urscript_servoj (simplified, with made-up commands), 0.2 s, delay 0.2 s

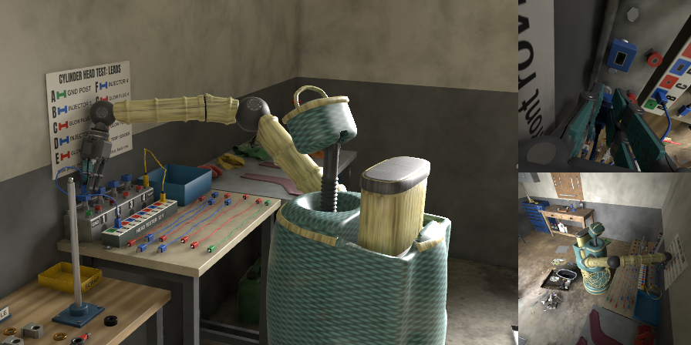R joints 129 11 57 66 -30 -75 -61, 849 97 957, -3 34 -94, -98 -20 -4, 15. Torso joints 319. Base. Camera -654 1433 1561, 52 -81 -27, -84 -55 2
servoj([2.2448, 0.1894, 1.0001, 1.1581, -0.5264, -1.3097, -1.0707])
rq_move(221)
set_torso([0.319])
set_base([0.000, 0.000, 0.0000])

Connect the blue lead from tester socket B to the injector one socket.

servoj([2.2604, 0.1601, 0.9721, 1.1483, -0.5540, -1.3296, -1.0620])
rq_move(255)
set_base([0.000, 0.000, -0.0004])
